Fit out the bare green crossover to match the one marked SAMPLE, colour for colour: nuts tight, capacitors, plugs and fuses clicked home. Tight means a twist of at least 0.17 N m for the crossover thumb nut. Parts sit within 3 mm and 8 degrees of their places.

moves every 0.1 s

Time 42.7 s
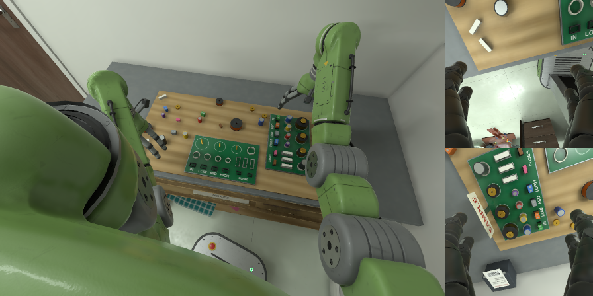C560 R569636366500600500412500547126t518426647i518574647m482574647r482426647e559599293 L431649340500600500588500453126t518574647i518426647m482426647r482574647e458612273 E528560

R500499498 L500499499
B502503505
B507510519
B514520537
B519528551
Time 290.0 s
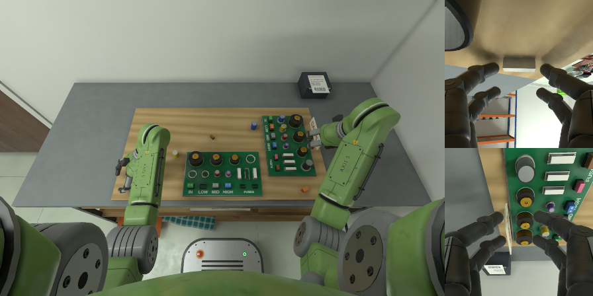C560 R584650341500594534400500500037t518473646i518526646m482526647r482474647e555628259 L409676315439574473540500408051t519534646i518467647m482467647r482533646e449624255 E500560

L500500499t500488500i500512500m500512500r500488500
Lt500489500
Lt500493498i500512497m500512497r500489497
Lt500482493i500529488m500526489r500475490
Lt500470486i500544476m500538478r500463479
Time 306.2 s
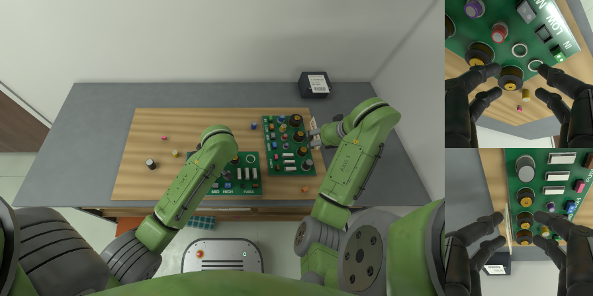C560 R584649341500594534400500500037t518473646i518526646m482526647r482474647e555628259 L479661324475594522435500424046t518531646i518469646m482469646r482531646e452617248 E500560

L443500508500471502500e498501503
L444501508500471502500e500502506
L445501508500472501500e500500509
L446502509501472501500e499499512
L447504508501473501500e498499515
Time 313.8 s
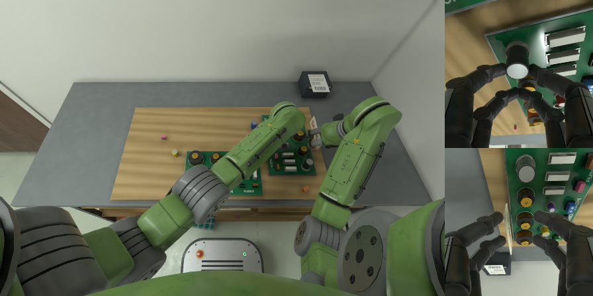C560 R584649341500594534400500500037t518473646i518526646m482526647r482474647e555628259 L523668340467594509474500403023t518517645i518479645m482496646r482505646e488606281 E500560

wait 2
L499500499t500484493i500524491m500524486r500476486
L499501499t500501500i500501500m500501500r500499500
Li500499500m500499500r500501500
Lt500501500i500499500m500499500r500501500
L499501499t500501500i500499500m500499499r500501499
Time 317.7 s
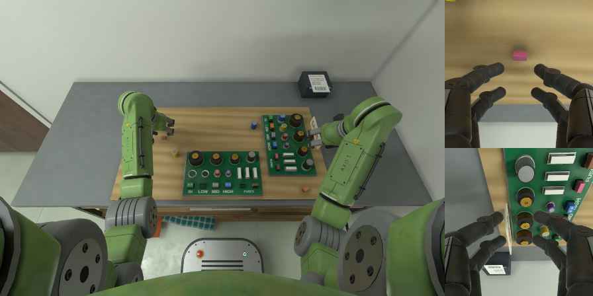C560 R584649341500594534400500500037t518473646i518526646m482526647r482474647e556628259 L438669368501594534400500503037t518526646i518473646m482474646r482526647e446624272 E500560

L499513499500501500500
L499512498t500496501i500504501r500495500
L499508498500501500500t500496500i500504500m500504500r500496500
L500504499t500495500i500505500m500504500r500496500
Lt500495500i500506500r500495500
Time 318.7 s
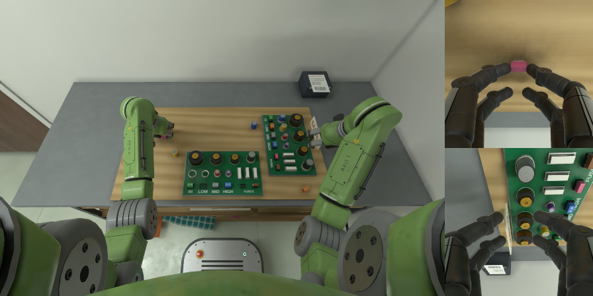C560 R584649341500594534400500500037t518473646i518526646m482526647r482474647e556628259 L438675368501594534400500504019t518517647i518482647m482485646r482512646e446626271 E500560

Lr500495500
Lm500504500r500495500
Lm500504500r500495500
Lm500504500r500496500
Lm500504501
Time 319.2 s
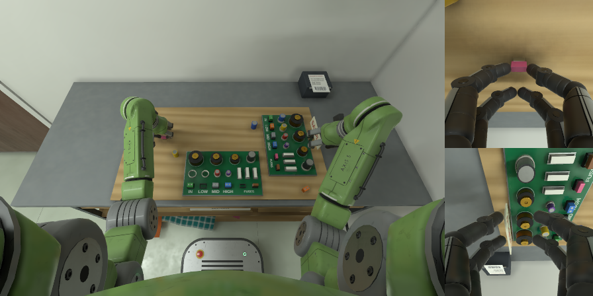C560 R584649341500594534400500500037t518473646i518526646m482526647r482474647e556628259 L438675368501594534400500504019t518517647i518482647m482490646r482506647e446626271 E500560

Lm500504501
L500497499m500505500
L500493499t500487495i500519492m500517491r500482491
L504485496t500475488i500535481m500532478r500467478
L511479491t500467480i500544469m500541465r500457464
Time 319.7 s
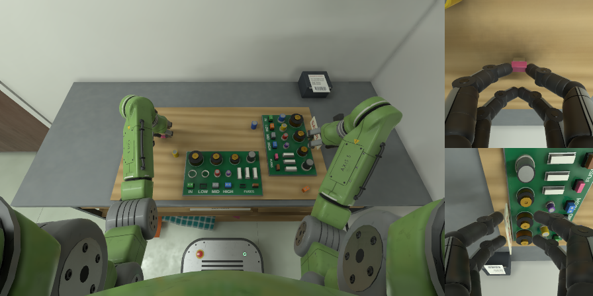C560 R584649341500594534400500500037t518473646i518526646m482526647r482474647e556628259 L439672368501594534400500504014t518515646i518485646m482494646r482504646e447625271 E500560

L526478482i500543471m500540467r500458465
L541480473500499500500i500544471
L548484468
L549489467t501469482
L548493468
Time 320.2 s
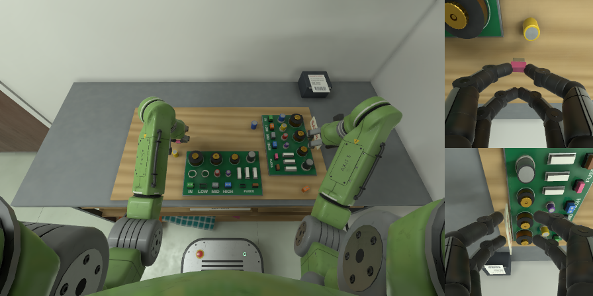C560 R584649341500594534400500500037t518473646i518526646m482526647r482474647e555628259 L459662354500594535400499503013t518513646i518485646m482495645r482504646e451624258 E500560

L547495469499499499500
L546496469
L544497470
L543499471
L543500471
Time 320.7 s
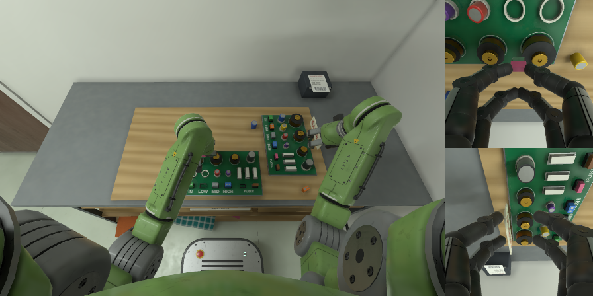C560 R584649341500594534400500500037t518473646i518526646m482526647r482474647e556628259 L484660338500594535400499502013t519513646i518485646m482495645r482504646e452623249 E500560

L542500471
L541501472499499499500
L541503473
L542504472
L540506472
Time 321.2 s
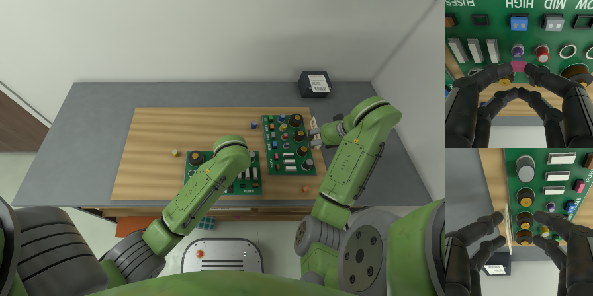C560 R584649341500594534400500500037t518473646i518526646m482526647r482474647e556628259 L507661323499594534400499501013t519513646i518485646m482495645r482504646e454621249 E500560

L536509475500500499500
L525514483
L512517491
L503513496
L500505498
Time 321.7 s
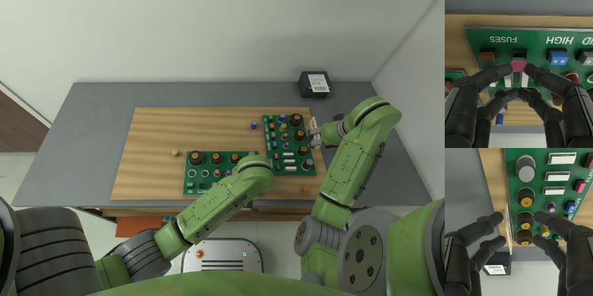C560 R584649341500594534400500500037t518473646i518526646m482526647r482474647e555628259 L518668315500594534400499501013t519513646i518485646m482495645r482504646e456622250 E500560

L499502499
hold
hold
Lt499470482i501544470
hold
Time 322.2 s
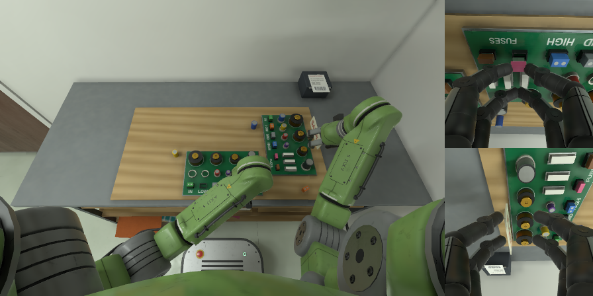C560 R584649341500594534400500500037t518473646i518526646m482526647r482474647e555628259 L518669315500594534400500501013t519513646i518485646m482495645r482504646e456623249 E500560

L499501499500501500500
L498504499
L498506499500501500500
L499506499
L499505499
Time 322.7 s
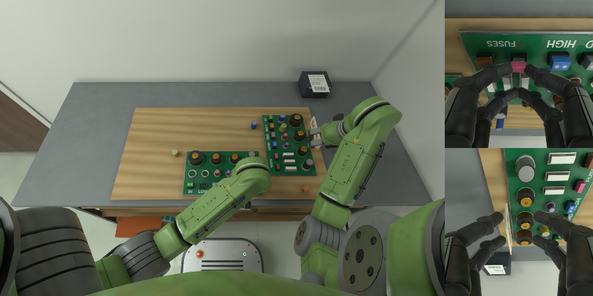C560 R584649341500594534400500500037t518473646i518526646m482526647r482474647e555628259 L518671315501594534400500502013t518513646i518485646m482495645r482504646e456623249 E500560

L499506499
hold
hold
L498506499
L498508498
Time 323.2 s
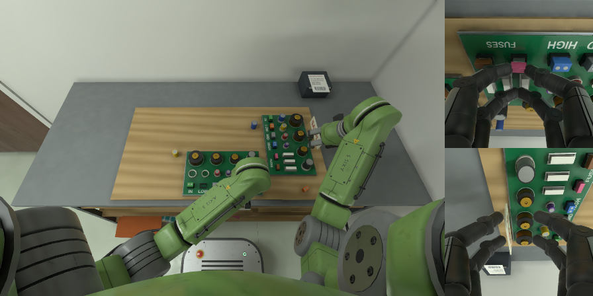C560 R584649341500594534400500500037t518473646i518526646m482526647r482474647e556628259 L518672316501594534400500502013t517513645i518484646m482495645r482504646e456624249 E500560

L498509498
L498509498
hold
hold
L498504499
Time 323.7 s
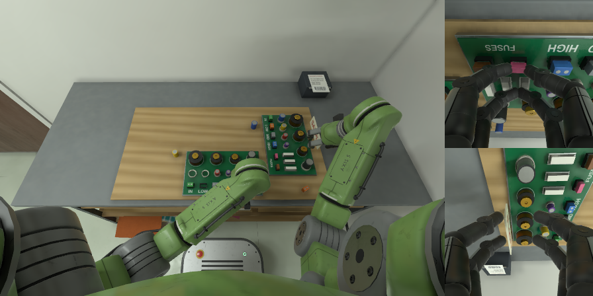C560 R584649341500594534400500500037t518473646i518526646m482526647r482474647e556628259 L518673316501594534400500502013t517513645i518484646m482495645r482504646e456624249 E500560

L499500499
L499499499
L500498500
hold
hold
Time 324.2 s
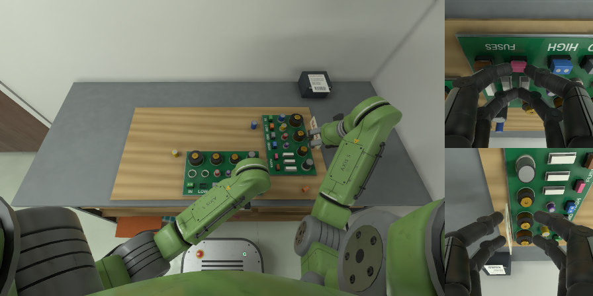C560 R584649341500594534400500500037t518473646i518526646m482526647r482474647e555628259 L518673315501594534400500502013t518513645i518484646m482495645r482504646e456624249 E500560

L499500499t501477488i500536480m500532478r500466476
L499501499t500492497i500513495m500512494r500487494
Lt500501500i500500501m500499500r500501500
Lt500501500i500499500
L499502499t500501500i500499500m500499500r500502500
Lt500502499i500499499m500499499r500502499
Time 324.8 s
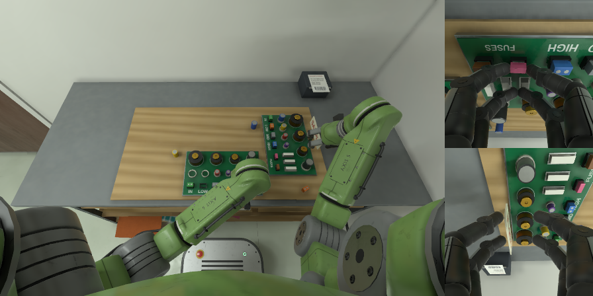C560 R584649341500594534400500500037t518473646i518526646m482526647r482474647e555628259 L518673315501594534400500502019t518516646i518482647m482492646r482507647e455624249 E500560

Lt500506500i500495500m500494500r500506500
Lt500510500i500492499m500487500r500514500
R502498499 L500495499t500505501i500496500m500490501r500511501
R511493499 L500485499t501504500i500493500m500490500r500511500
R523490499 L506476499501504500500t501500501i500497501e505497503
